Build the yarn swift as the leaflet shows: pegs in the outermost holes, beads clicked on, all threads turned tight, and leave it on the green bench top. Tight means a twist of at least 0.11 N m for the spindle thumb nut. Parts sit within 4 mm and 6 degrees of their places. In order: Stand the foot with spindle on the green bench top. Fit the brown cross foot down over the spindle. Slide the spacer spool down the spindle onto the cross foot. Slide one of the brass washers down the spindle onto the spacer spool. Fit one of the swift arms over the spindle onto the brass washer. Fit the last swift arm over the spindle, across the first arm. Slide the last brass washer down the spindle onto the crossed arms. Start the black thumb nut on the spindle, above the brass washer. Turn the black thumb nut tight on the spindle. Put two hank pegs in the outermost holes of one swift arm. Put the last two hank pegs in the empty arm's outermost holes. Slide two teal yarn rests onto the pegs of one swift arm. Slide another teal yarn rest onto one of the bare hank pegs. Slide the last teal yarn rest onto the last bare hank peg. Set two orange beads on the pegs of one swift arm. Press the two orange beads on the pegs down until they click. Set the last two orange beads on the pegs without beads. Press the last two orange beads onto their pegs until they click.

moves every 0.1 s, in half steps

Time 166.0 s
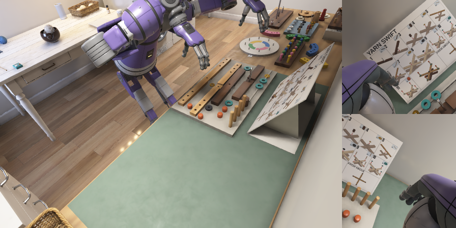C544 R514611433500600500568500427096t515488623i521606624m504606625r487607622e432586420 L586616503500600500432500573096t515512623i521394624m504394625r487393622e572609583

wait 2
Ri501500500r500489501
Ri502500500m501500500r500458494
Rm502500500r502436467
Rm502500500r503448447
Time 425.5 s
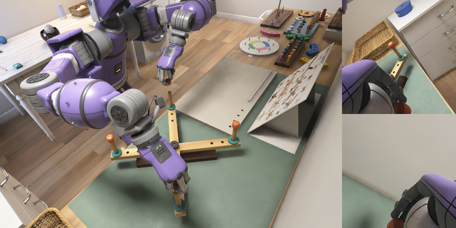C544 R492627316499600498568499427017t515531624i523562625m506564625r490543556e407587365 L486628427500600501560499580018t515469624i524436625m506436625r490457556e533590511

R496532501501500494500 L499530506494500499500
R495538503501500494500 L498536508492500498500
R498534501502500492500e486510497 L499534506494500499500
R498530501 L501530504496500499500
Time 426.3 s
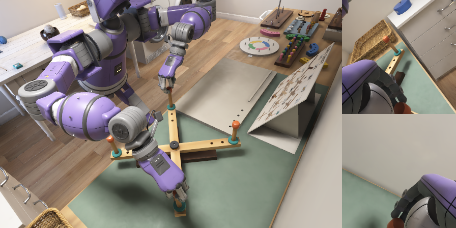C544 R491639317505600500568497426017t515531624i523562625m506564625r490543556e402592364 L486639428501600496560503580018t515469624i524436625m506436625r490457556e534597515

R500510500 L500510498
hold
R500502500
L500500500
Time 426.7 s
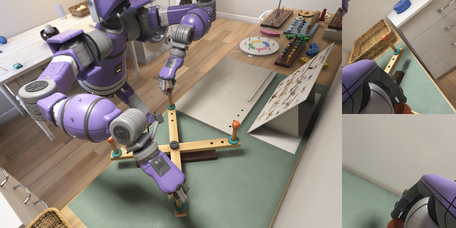C544 R491641317505600500568497426017t515531624i523562625m506564625r490543556e403592364 L486641428501600496560503580018t515469624i523436625m506436625r490457556e534597514

hold
Rt500509498i500496499m500495499 Lt500494498i499503499m500504498
Rt500503499i500499499m500498499 Lt500498500i500501500m500501500
Rt500499500i500501500m500501500 Lt500501500i500499500m500499500
Rt500499500i499502500m500501500 Lt500501500i500498500m500498500
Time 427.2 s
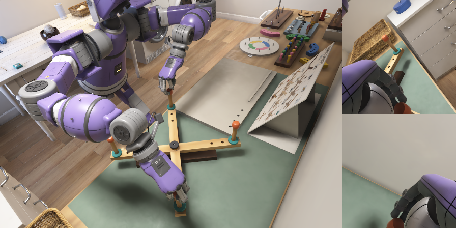C544 R491641317505600500568497426019t515530624i524562625m506565625r490543556e403592364 L486641428501600496560503580019t515470624i523436625m506436625r490457556e534597514

Rt500499500i500502500m500502500 Lt500501500i500498500m500498500
Rt500498500i500503500m500503500 Lt500502500i500497500m500497500
Rt500494500i500507500m500506500r500499501 Lt500506500i500494500m500494500r500501501
Rt500492500i500508500m500506500r500499505 Lt500508500i500493500m500493500r500501505
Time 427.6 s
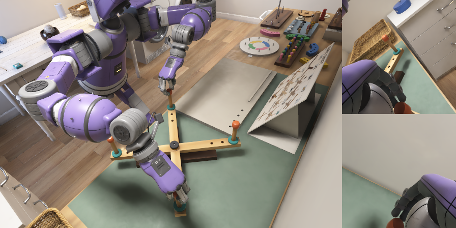C544 R491641317505600500568497426026t515527624i524567625m506569625r490543556e403592364 L486641428501600496560503580026t515472624i524432625m506432626r490457556e534597514

Rr500499505 Lt500507500i500496500r500503507
Rr500499505 Li500498500r500502507
Rm500501500r500499505 Lr500501505
Ri500501500r500499504 Lt500501500r500500503
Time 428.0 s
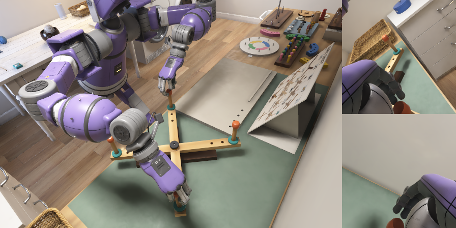C544 R491641317505600500568497426037t515521624i524573625m506573625r490541562e403592364 L486641428501600496560503580037t515479624i524427625m506427626r490460564e534597514

R500502502r500499503 L500502500
R500512502499500498500r500499502 L500512500497500503500r500500501
R497524503495500497500 L501524502492500506500
R495530503493500496500 L501528502492500508500
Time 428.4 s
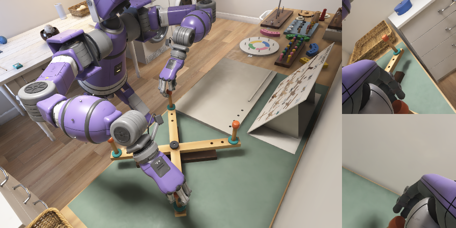C544 R491643317506600498567495426038t515521624i524573625m506573625r490540566e401593364 L486643428499600493560506580038t515479624i524427625m506426626r490460566e534600516

R497530503493500494500t500502500i500498500m500497500 L500530502492500506500t500497500i500502500m500503500
R500536502495500495500t500504500i500496500m500495500 L500536500493500504500t500495500i500504500m500506500
R501548502495500497500i500496500m500495500 L500546500493500504500
R501550502495500497500t500503500i500496500m500495500 L502550499495500505500t500496500i500504500m500506500
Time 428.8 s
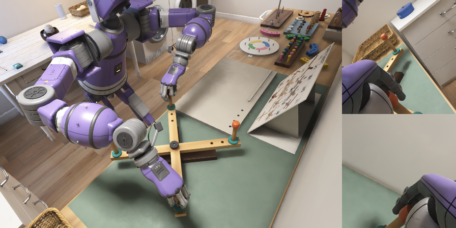C544 R491650318509599494567489427032t515523624i524571625m506570625r490540566e399597363 L486650428495599488560512579031t515476624i524430625m506430626r490460566e534606520

R502548500495500497500t500503500i500496500m500496500 L502548499495500505500t500496500i500504500e498526510
R502534500i500496500 L500534500i500504500
R500518500t500503500i500497500 L500518500i500501500m500502499
R500508500t500503500 L500508500t500496499i500501500m500503499r500500498
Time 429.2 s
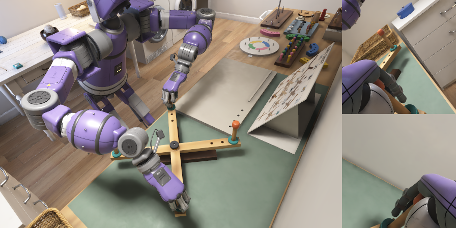C544 R491658318511599491567486427024t515526624i524566625m506565625r490540566e399600363 L486659428492599485560516579022t515472624i523434625m506435625r490460566e533610521

R500508500i500499500m500498500r500500499 L498506500t500499500i500499500m500501500r500500501
Rt500500501m500499500r500501500 Lt500497499i500501500m500501500r500500499
Rt500501500i500499500m500499500 L500504500t500501500m500498500r500500501
Rt500503499i500498499m500498499r500500498 Lt500499500i500502500m500502500
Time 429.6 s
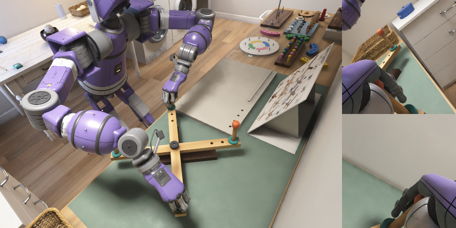C544 R491659318511599491567486427021t515528624i524565625m506564625r490541566e399600363 L486659428493599485560516579019t515470624i524435625m506436625r490460565e533611521

Rt500505500i500496500m500495500r500499500 Lt500498500i500504500m500504500
Rr500500501 Lt500497500
Rm500499501 Li500504500m500505500
Rt500504500i500496500m500502500 Lt500498501i500498500m500499500
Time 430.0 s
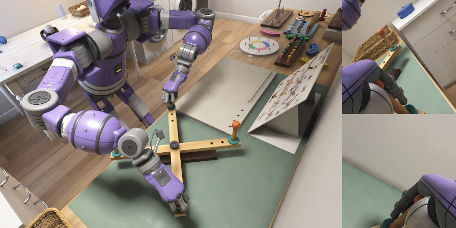C544 R491659318511599491567486427014t515533624i524561625m506561626r490540566e399600363 L486659427493599485560516579014t515467624i524438625m506439626r490460566e533611521

Rt500504500i500496500 Lt500498501
Rt500505500i500496500 Lt500497500
Rt500504500 Lt500495500i500499500
Rt500501499i500499499m500498499 Lt500495500
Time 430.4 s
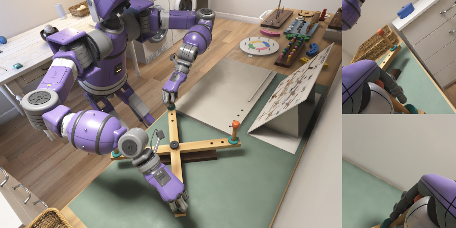C544 R491659318511599491567486427010t515536625i524558626m506563626r490541567e399600363 L486659428493599485560516579013t515465624i524436625m506438625r490460566e533611521

Rt500503498i499498499m500497499r500500498
Rr500500497 Lt500497499i500501500m500502499
Rt500504499m500497499 Lt500497498i500502500m500503499r500500497
Rr500500497 Lt500496498i500503500m500504499
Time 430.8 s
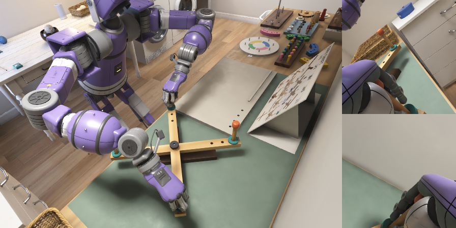C544 R491659318511599491567486427009t515536624i523558625m506562625r490541564e399600363 L486659428493599485560516579011t515463624i524437625m506438625r490460564e533611521

Rr500500497 Lr500500497
Lr500499498
Lt500495499r500499498
hold
hold
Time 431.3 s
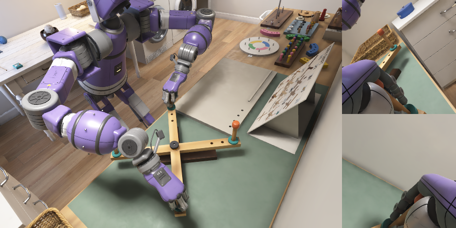C544 R491659318511599491567486427008t515537624i523558625m506562625r490541561e399600363 L486659428493599485560516579009t515463624i524438625m506439625r490459561e533611521

R498506500499502504500 L500504498506502499500
R498508500498502508500 L501504496508502500500
R498516500e510494500 L501510496506502499500
R496524499 L500516498
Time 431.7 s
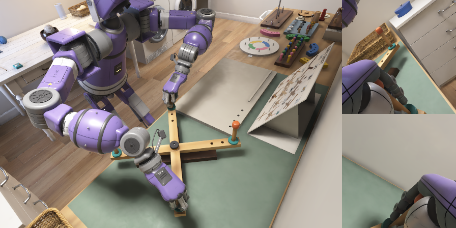C544 R491659318509599490567487427008t515537624i523558625m506562625r490541561e400600363 L486659427493599488560514578009t515463624i524438625m506439625r490459561e533610519

R497530497501502502500 L500520500
R497538497 L500524498
hold
hold
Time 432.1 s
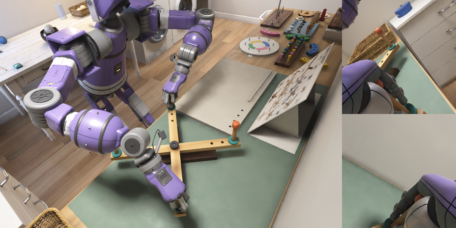C544 R491660318509599489566486427008t515537624i523558625m506562625r490541561e401600363 L486659427493599487561514578009t515463624i524439625m506439625r490459561e533610519

R495526497 L500520498
R495518497 L500516498
R497510497 L500510498
R497504497 L500504498
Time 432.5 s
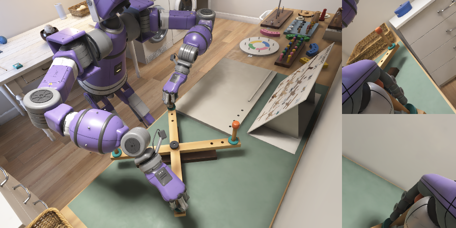C544 R491659318508599490566487426008t515537624i523558625m506562625r490541561e401600363 L486660427493599488561514578009t515463624i524439625m506439625r490459561e533610519

R497504497
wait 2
Rt500502500i500499500m500499500 Lt500498500m500501500
Rt500499500i500499500m500499500 Lt501500500m500501500
Ri500501500m500501500 Lt500501500i500499500m500499500
Rt500498500i500502500m500502500 L500504500t500502500i500498500m500498500
Rt500498500i500503500m500503500 Lt500502500i500497500m500497500
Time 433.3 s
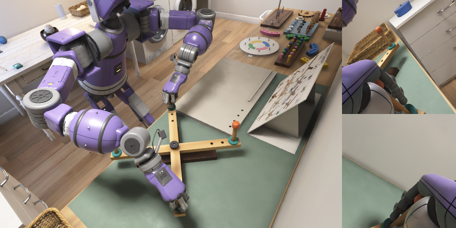C544 R491659318508599490566487426010t515535624i524559625m506562625r490541561e400599363 L486659427493599489561513578011t516464625i524438625m506438626r490459561e533610519

R498506500t500497500i500503500m500503500 Lt500503500i500496500m500497500
Rt500490500i500509500m500508500r500500502 Lt500510500i500490500m500492500r500501502
Rt500487500i500512500m500511500r500500503 Lt500514499i500487500m500489499r500501503
Rm500508500r500500504 Li500490500m500492499r500501504
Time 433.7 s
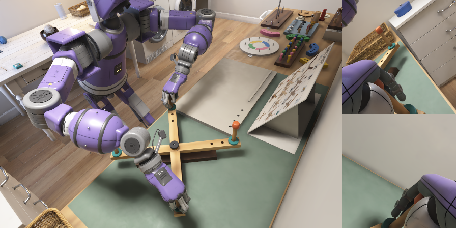C544 R491659318508599490566487426022t515529624i524565625m507568625r490541562e400599363 L486659427493599489561513578024t516470625i524431625m506432626r490459562e533610519

Ri500506500m500503500 Li500497500
Li500502500r500500502
Rt500499500r500500501
R498494500 L500494500
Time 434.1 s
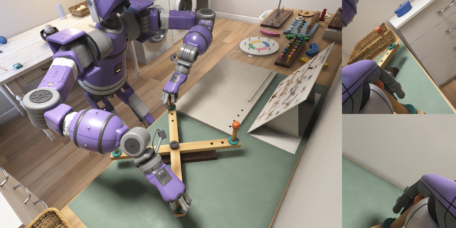C544 R491659318508599490566487426038t515521624i524573625m507574625r490541565e400599363 L486659427493599489561513578039t515480624i524426625m506426625r490460566e533610519

R498476500 L500474500
R500456498 L500456500
R500446500 L498448500
R500444500 L500444500e502464499
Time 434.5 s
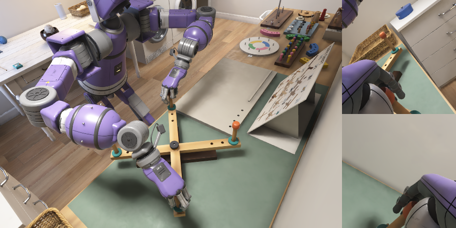C544 R491651318508599490566488426038t515521624i524573625m507574625r490541566e399597363 L486651427493599489561513578038t515480624i524426625m506426625r490460566e534607518

R500444500 L500444500e501466496
R500446500 L500444500
R500446500 L498446500
R494444501t500494500i500505500m500505500e495474503 L497446505t500506500i500494500m500494500e500488500
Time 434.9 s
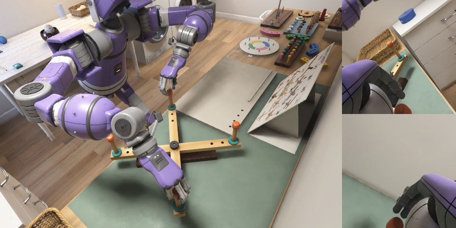C544 R491639318508599490566488426038t515521624i524573625m507574625r490541566e399593364 L486639427493599489561513578038t515480624i524426625m506426625r490460566e534600518

R485442503i500506500m500506500 L495442513e500470510
R470434505 L489434528e497456520
R451424507 L481424545
R447426508t500499500 L478428548
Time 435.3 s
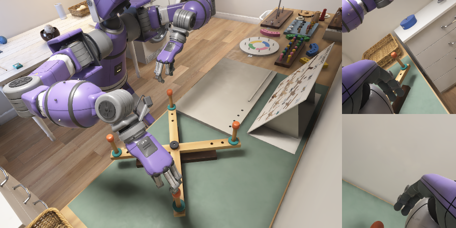C544 R486627318507599490566488426049t515515624i524579625m507579625r490541566e393588364 L484627432493599489561513578050t515485624i524421625m506420625r490460566e533593522

R457440506 L483442539
R474464504 L490464524
R490486500 L498484510
hold
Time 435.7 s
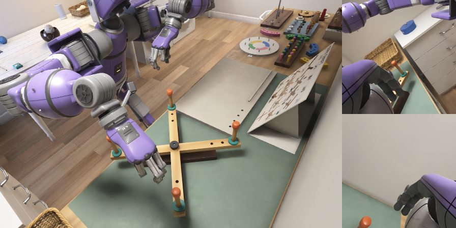C544 R478616320508599490566488426050t515515624i524579625m507580625r490541566e388586365 L481616439493599489561513579050t515486624i524421625m506420625r490460566e532589526

hold
hold
hold
R500500500
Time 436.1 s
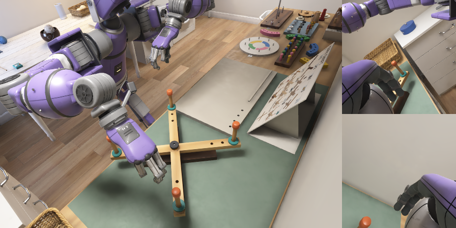C544 R478616319507599490566488426050t515515624i524579625m507580625r490541566e388586365 L481616439493599489561513578050t515486624i524421625m506420625r490460566e532589526

hold
hold
hold
hold
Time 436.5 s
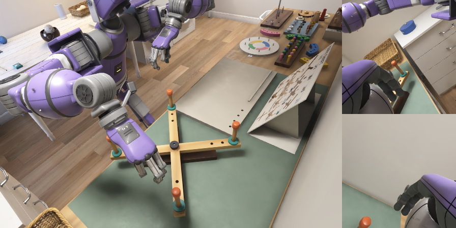C544 R478616319507599490566488426050t515515624i524579625m507580625r490541566e388586365 L481616439493599489561513578050t515486624i524421625m506420625r490460566e532589526

done
